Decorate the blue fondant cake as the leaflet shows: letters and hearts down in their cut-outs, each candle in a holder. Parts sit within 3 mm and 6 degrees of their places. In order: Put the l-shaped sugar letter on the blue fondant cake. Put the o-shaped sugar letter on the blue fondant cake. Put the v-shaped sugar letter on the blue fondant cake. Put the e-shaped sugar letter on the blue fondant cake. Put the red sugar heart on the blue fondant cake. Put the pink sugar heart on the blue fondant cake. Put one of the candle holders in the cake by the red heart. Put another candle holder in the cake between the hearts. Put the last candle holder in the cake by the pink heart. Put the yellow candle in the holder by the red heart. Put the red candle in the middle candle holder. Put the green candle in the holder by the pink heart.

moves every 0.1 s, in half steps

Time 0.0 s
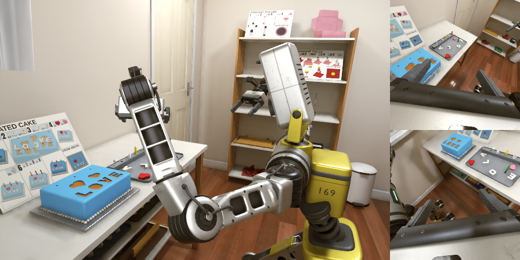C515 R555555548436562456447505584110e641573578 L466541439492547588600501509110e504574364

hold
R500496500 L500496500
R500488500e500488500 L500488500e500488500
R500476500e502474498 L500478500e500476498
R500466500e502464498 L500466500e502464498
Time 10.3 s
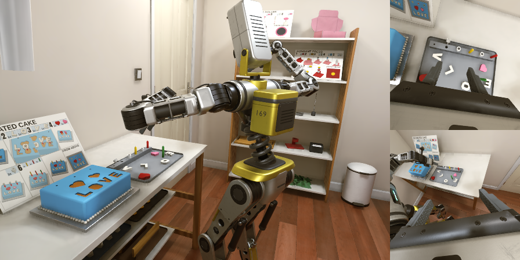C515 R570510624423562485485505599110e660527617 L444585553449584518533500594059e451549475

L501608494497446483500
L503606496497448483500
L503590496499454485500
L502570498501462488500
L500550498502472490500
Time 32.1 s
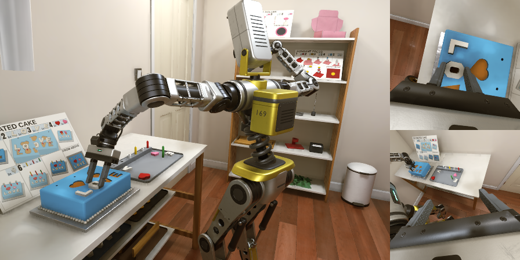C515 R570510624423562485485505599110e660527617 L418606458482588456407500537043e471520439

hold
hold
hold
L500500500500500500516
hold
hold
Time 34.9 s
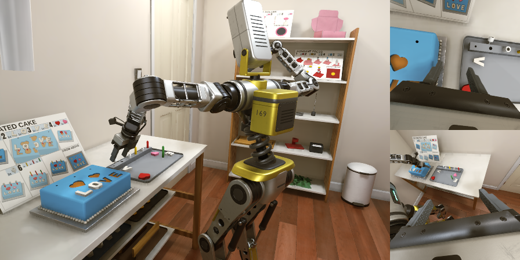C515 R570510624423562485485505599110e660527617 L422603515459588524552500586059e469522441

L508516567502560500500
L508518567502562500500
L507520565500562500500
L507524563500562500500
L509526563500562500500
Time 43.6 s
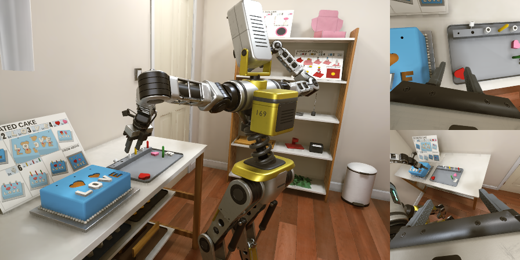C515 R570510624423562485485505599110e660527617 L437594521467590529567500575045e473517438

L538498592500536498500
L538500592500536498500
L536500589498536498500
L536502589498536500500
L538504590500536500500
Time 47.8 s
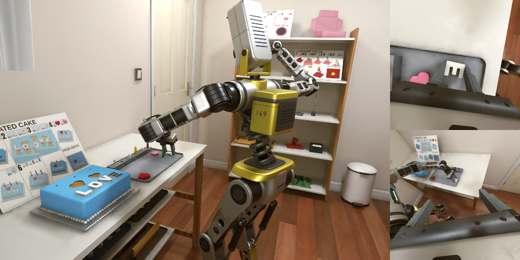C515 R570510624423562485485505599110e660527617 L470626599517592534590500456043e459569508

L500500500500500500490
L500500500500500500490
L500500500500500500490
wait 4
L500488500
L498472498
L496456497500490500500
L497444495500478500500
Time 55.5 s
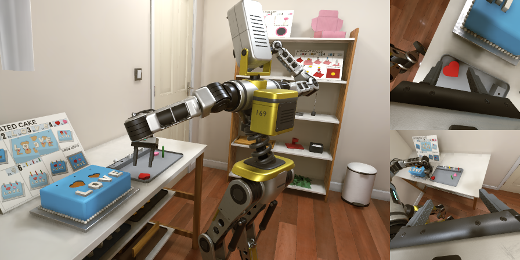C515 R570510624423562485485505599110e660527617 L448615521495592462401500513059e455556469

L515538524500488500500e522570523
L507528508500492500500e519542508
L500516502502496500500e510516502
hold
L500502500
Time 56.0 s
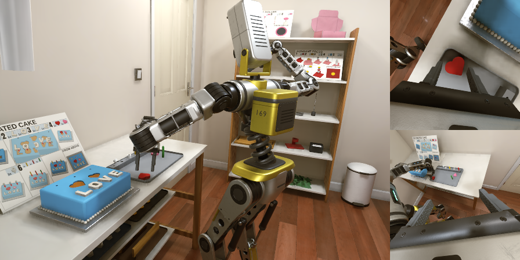C515 R570510624423562485485505599110e660527617 L449620523497593462400500507059e459566472

hold
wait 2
L500508500
L498516498
L498520498
L500520500
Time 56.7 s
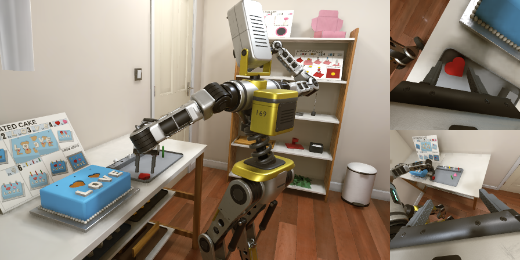C515 R570510624423562485485505599110e660527617 L449623523497593462400500507059e459567472

L500516500
L500510500
hold
hold
L500500502
hold
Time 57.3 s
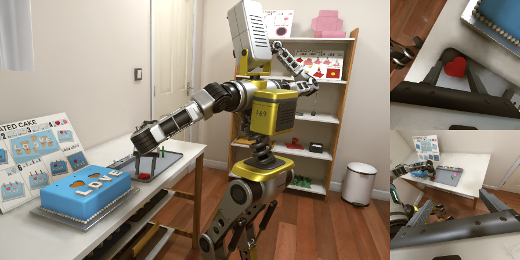C515 R570510624423562485485505599110e660527617 L449626523497593462400500507059e460568472

L500500500500500498460
L500500500500500498460
L500500500500500500460
L500500500500500500490
L500500500500500500490
L500500500500500500490
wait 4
L500488500
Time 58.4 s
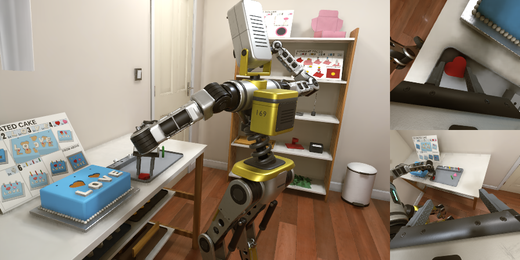C515 R570510624423562485485505599110e660527617 L449626523498593462400500507047e460568472

L500474498500502500500
L495462493500510500500
L487454485498522500500
L477448473498534500500
L467446460500546500500
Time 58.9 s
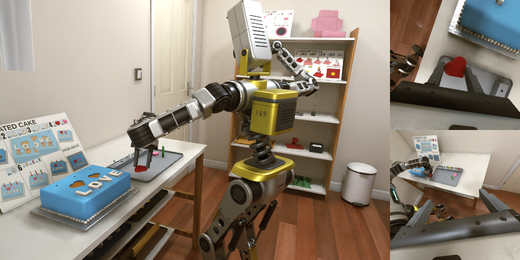C515 R570510624423562485485505599110e660527617 L445613518490593463404500528047e458561468

L461450451500554500500
L460456449500558500500
L458462448500560500500
L456464446498562500500
L455466443498562500500
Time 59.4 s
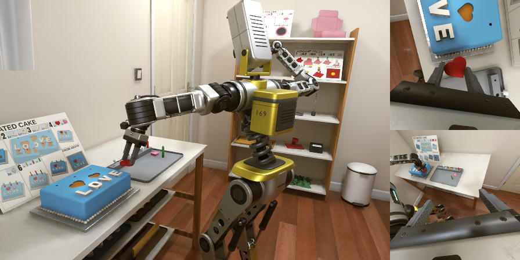C515 R570510624423562485485505599110e660527617 L433602504471592474435501576047e461538450

L453468443500562500500
L455472441500562498500
L453474441500562498500
L453478443500562500500
L453480443502562500500
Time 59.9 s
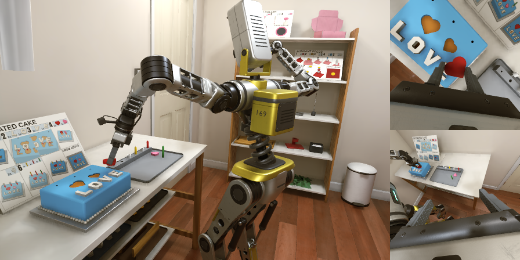C515 R570510624423562485485505599110e660527617 L421595487463593494488501599047e474508440

L455484443502558500500e542458486
L456486446500556500500e532478486
L458490448500554500500e521496486
L458492448500552502500e517520479
L459498451500554502500e512540474
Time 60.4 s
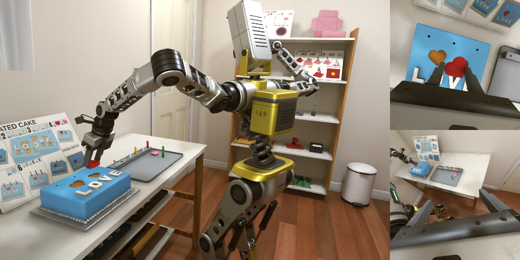C515 R570510624423562485485505599110e660527617 L409592472465593514538500592047e482504436

L462508449498554500500
L463516451498554500500
L471526463498552500500
L479532475500546502500
L488530487500532502500
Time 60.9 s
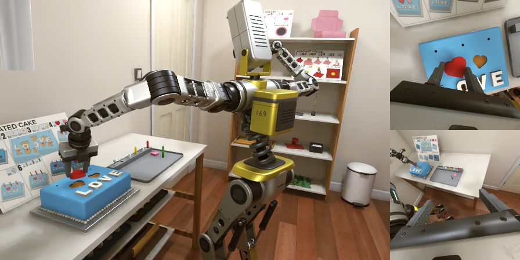C515 R570510624423562485485505599110e660527617 L401599462475593528575501566047e479517433

L497522495498520502500
L500512498498510500500
L500506498
L500504500
hold
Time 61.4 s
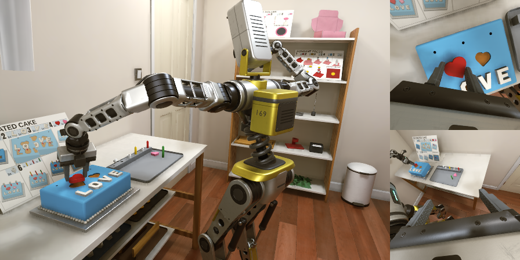C515 R570510624423562485485505599110e660527617 L400601462477593529580501561047e478519434

hold
hold
L502508500502502498500
L502516498
L500516500
L500514500
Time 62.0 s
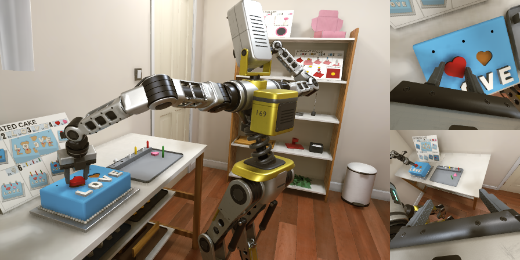C515 R570510624423562485485505599110e660527617 L401604462478593530580500560047e477521434

L500510500
L500508500
L500506500
L500504500
L500502500
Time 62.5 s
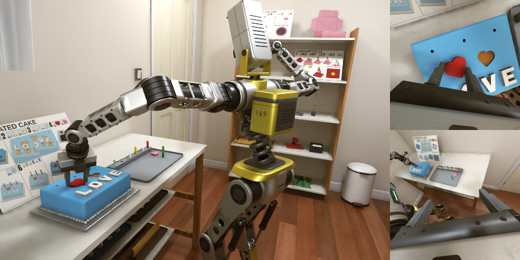C515 R570510624423562485485505599110e660527617 L401606462478593530580500560047e476521435

hold
hold
L500500500500500500517
hold
hold
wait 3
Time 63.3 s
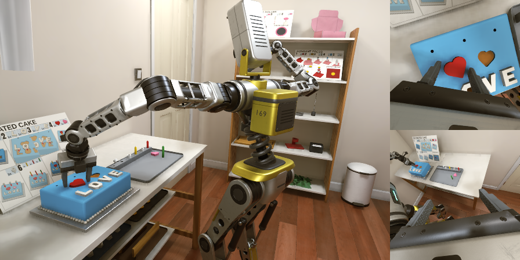C515 R570510624423562485485505599110e660527617 L401606462478593530580500560064e476521435

L500500500500500500460
L500500500500500500460
L500500500500500500460
L500500500500500500490
L500500500500500500490
L500500500500500500490
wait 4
L500494500
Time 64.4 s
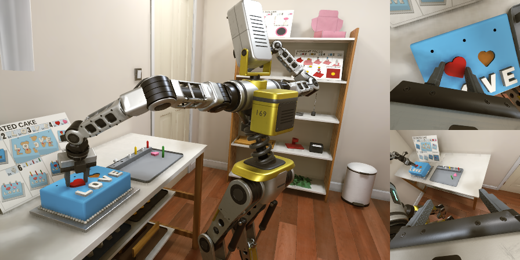C515 R570510624423562485485505599110e660527617 L401606462478593530580500560047e476521435

L500488500
L500484500
L500484498
L500488500
hold
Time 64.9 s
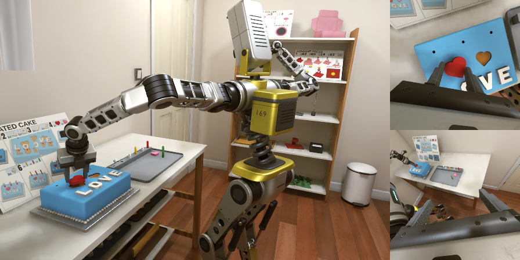C515 R570510624423562485485505599110e660527617 L401603462478593530580500560047e477520434

L502498500
hold
L500500500
hold
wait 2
L498502500489502502500
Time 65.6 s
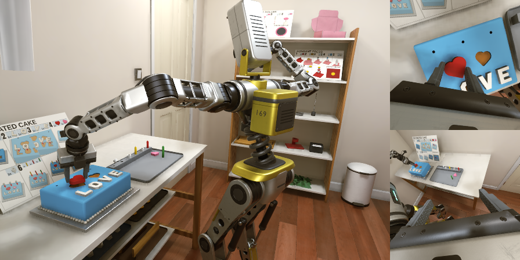C515 R570510624423562485485505599110e660527617 L401602462478593530580500560047e477520434

L498506502479502502500
L500510502484502501500
L500510500
L498508500
L498508500
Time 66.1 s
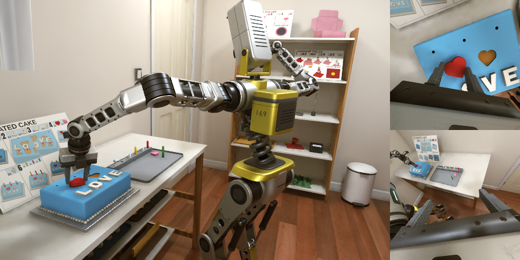C515 R570510624423562485485505599110e660527617 L400605462477595521581507558047e475519436

L500506500
L502504500
hold
hold
L500502500
hold
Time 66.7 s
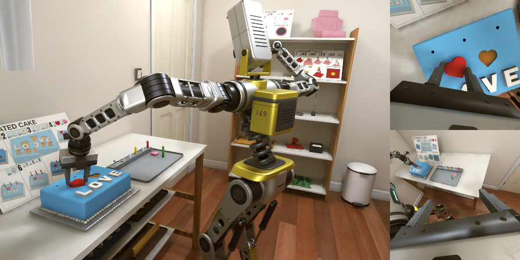C515 R570510624423562485485505599110e660527617 L401606462477595521581507558047e475520436

hold
hold
L500500500500500500517
hold
hold
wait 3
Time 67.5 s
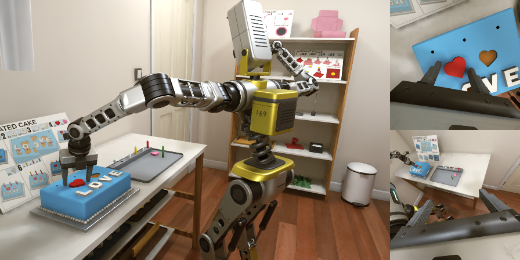C515 R570510624423562485485505599110e660527617 L401606462477595521581507558064e475520436

L500488500
L503476507
L510474529500498500500
L519480555502496500500
L529490578502494500500e504492499
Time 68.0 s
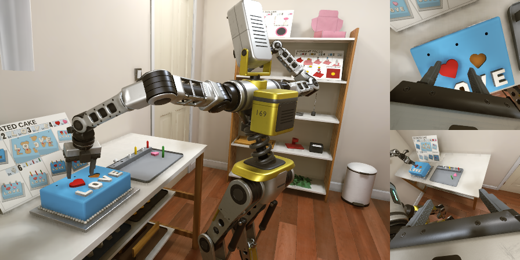C515 R570510624423562485485505599110e660527617 L403601468477595521580506560064e477517435

L534494593502492500500e497498504
L534498599502492500500e488500510
L536504600502492500500e483508511
L536506600504492501500
L536506600504492501500
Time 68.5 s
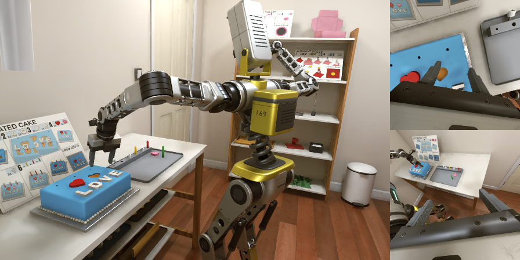C515 R570510624423562485485505599110e660527617 L412601495474594521575506565064e473519438

L536506600504492501500
L536508600504492499500
L534510599504492499500
L534510599502492500500
L536510600502494500500
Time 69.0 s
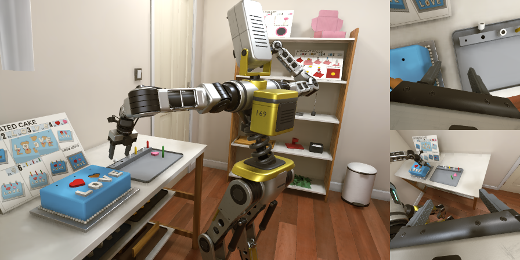C515 R570510624423562485485505599110e660527617 L422603523473594521570504571064e463532447

L536510600504494501500
L535512597504492501500
L534514599504492501500
L536514600502492502500e474560586
L537514598502492502500e479552592
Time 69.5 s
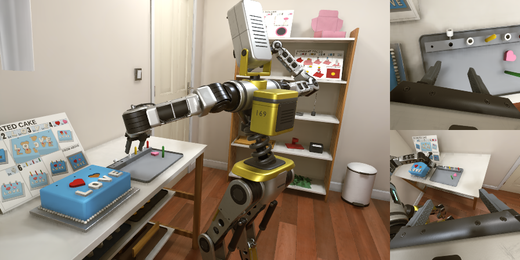C515 R570510624423562485485505599110e660527617 L432607550470593522565503576064e454550467

L537516598504494501500
L537518598504494501500
L535518597502492500500
L535520597502492502500
L535522595504494503500
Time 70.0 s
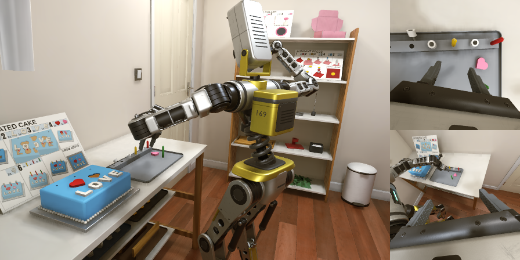C515 R570510624423562485485505599110e659528617 L442612578468592522559502581064e453562494

L535524593504494501500
L530526580504494501500
L522526560504494503500
L513524535502494502500
L506520518502496500500
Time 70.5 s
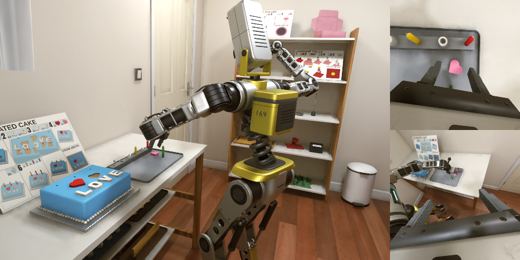C515 R570510624423562485485505599110e659528617 L449618597465591521554501584064e459568513

L501514506
L500508500
hold
hold
hold
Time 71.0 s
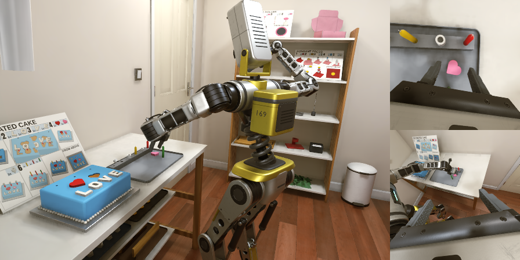C515 R570510624423562485485505599110e660528617 L449620598465591522554500584064e460569514

L504508499500500500489
L506516499
L504520501
L500520500
L500516500
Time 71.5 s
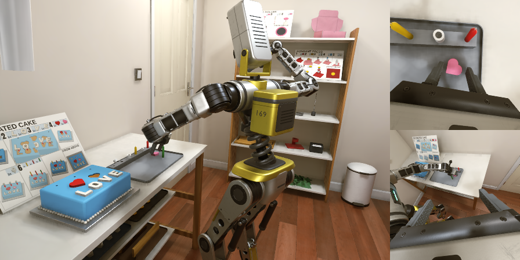C515 R570510624423562485485505599110e660528617 L450625597465591522554500584053e461571514

L500510500
hold
hold
hold
L500500500500500498460
L500500500500500498460
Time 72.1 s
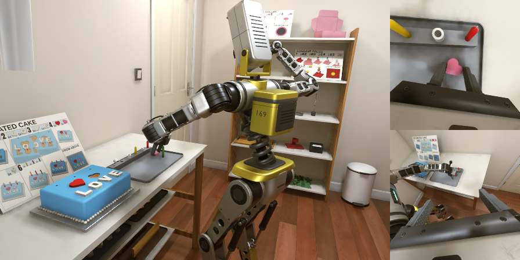C515 R570510624423562485485505599110e660528617 L450626598465591522554500584037e461571514

L500500500500500500460
L500500500500500502490
L500500500500500500490
L500500500500500500490
hold
hold
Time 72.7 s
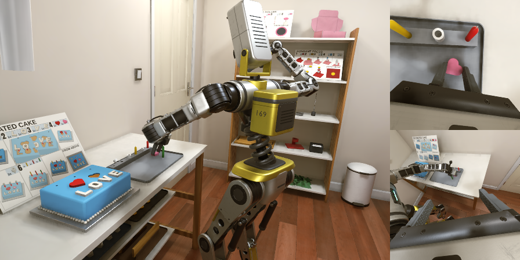C515 R570510624423562485485505599110e660528617 L450626598465591522554500584037e461571514

hold
hold
L500486498
L497472493
L489466473500496500500
L482466449500492500500
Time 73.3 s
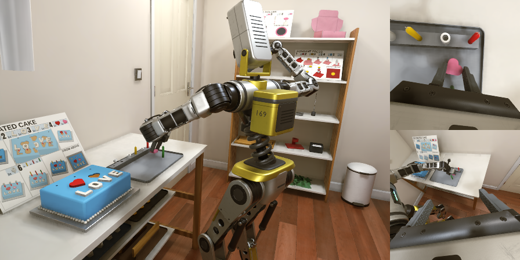C515 R570510624423562485485505599110e660528617 L448620593464591522552500585037e459569511

L473464427500486500500
L468464411500484500500
L465468403498484500500
L464472400498484498500
L464474400500484500500e488462410
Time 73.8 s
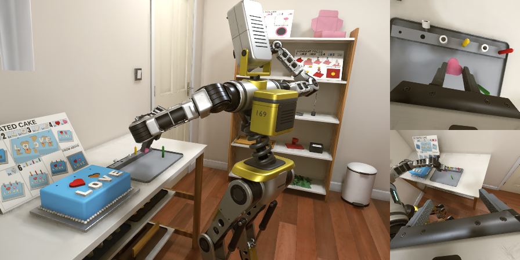C515 R570510624423562485485505599110e660528617 L439611568462591516539500592037e454564490

L464476400500482500500
L464478398498482500500
L464478398498484500500
L464478400500484500500
L464480400500484500500
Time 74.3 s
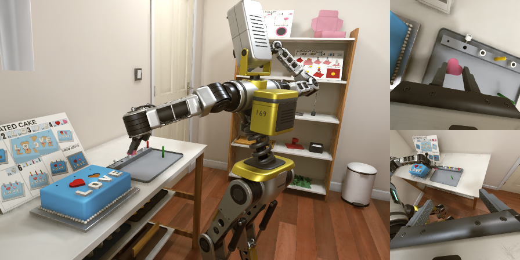C515 R570510624423562485485505599110e660527617 L429605540460591510523500597037e455550465

L464482398500484500500
L464482398500484500500
L464482398498484500500
L464482398498482500500
L464486398500482500500
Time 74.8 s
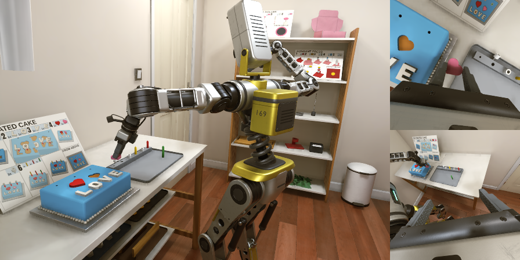C515 R570510624423562485485505599110e660527617 L420600512459591503507500600037e464530446

L464488398500484500500
L464492398500484500500e539446469
L464494400500484500500
L469500414500484500500
L478506432498484500500
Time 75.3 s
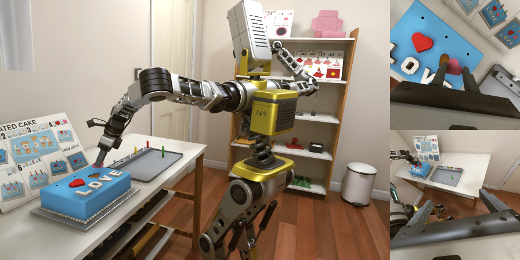C515 R570510624423562485485505599110e660527617 L411598486459591497492500600037e474515438

L486514458498486500500
L494518480500492500500
L497514493500496500500
L498506498
L500502500
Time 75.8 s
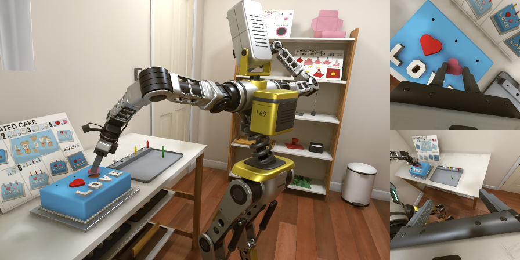C515 R570510624423562485485505599110e660527617 L409602481459591494486500599037e474515438

hold
hold
L500510502
L499516504
L500516502
L500512500
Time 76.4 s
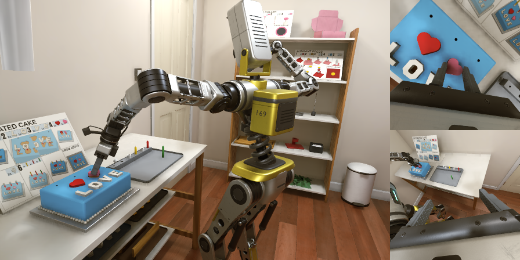C515 R570510624423562485485505599110e660527617 L409605482459591494486500599037e472517439

L500510500
L500508500
L500506500
L500504500
hold
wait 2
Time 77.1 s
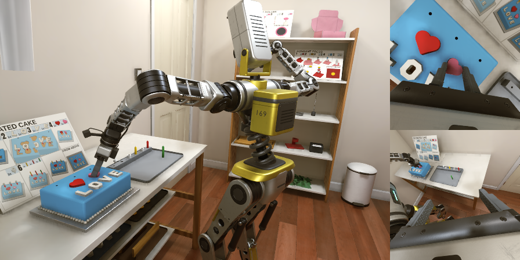C515 R570510624423562485485505599110e660527617 L409606482459591494486500599037e472518439

L500502500500500500517
hold
hold
hold
hold
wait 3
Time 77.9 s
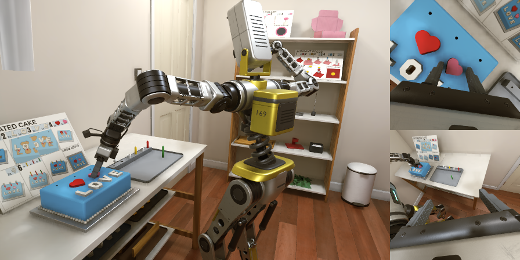C515 R570510624423562485485505599110e660527617 L409607482459591494486500599054e472518439

L500486500
L501474506
L499472526500504498500
L497478551501510494500
L494488574502514490500
